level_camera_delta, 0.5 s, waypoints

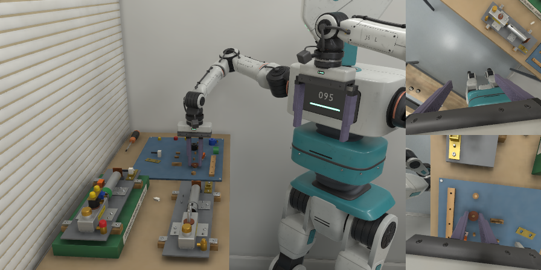R -34 643 1314, 0 100 0, -99 0 11, 30. L 303 340 891, 0 100 0, -65 0 76, 128. Base. Camera 664, 0 37 93, 100 0 0

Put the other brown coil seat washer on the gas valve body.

R500467465500499499471 L500500500 B500500500
